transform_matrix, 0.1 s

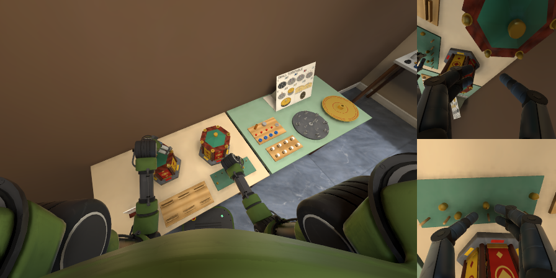R 392 -178 871, -3 7 -100, -46 89 8, 28, tips 0 -23 146, 12 22 147, -12 22 147. L 479 220 1099, 32 -27 -91, 64 77 0, 46, tips 0 32 146, 12 -31 146, -12 -31 147. Base. Head -3 60. Camera 98 -4 1823, 50 -3 -87, -5 -100 0
right matrix: -0.888 -0.458 -0.034 0.392 -0.459 0.886 0.069 -0.178 -0.001 0.077 -0.997 0.871; gripper: 0.028; thumb: 0.000 -0.023 0.146; index: 0.012 0.022 0.147; middle: -0.012 0.022 0.147
left matrix: -0.696 0.642 0.320 0.479 0.582 0.767 -0.272 0.220 -0.421 -0.003 -0.907 1.099; gripper: 0.046; thumb: 0.000 0.032 0.146; index: 0.012 -0.031 0.146; middle: -0.012 -0.031 0.147
base: 0.000 0.000 0.000
head: -0.054 1.049

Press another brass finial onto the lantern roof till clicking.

right matrix: -0.888 -0.459 -0.030 0.393 -0.460 0.885 0.069 -0.178 -0.004 0.075 -0.997 0.868; middle: -0.012 0.023 0.147
left middle: -0.012 -0.032 0.146
